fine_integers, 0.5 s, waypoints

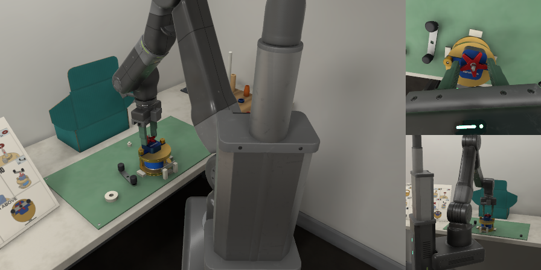R 388 264 110, 0 0 -100, 91 -42 0, 49. Base. Camera -548 95 703, 85 -1 -53, 0 -100 2
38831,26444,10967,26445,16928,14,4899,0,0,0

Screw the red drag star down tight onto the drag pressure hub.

38839,26479,10960,26515,16797,-19,6399,3,-3,0
